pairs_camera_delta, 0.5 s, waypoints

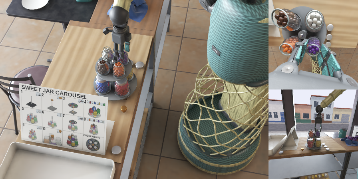R -60 -188 1814, 3 60 80, 46 -71 53, 43. Base. Camera 2388, -3 -60 -80

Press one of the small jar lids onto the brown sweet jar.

position x=+4 y=-20 z=-10 rotation rx=-0.2 ry=+0.0 rz=+0.2 grip=+8 | base forward=+0 left=+0 turn_left=+0.0
